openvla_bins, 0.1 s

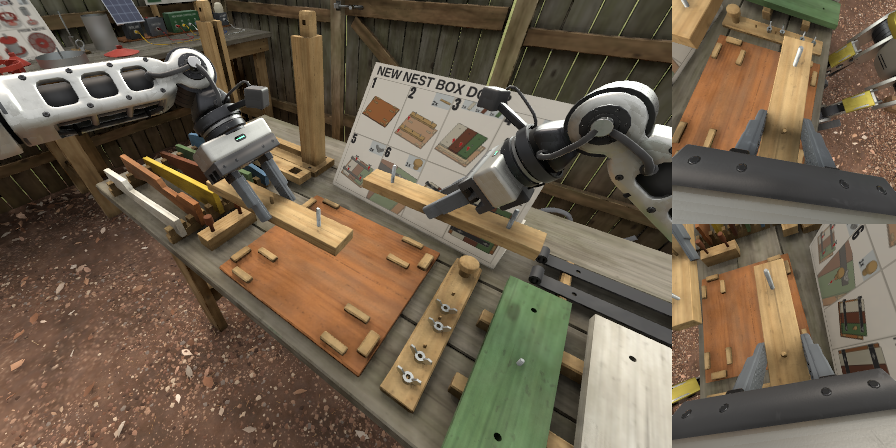R 162 -34 447, -49 32 81, 63 -52 58, 44. L -95 -30 453, 52 82 25, -57 55 -61, 44. Base. Head 12 42. Camera 435, 0 -74 -67

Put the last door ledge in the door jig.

116 122 138 128 127 127 79 128 128 128 128 129 128 79 128 128 128 128 128
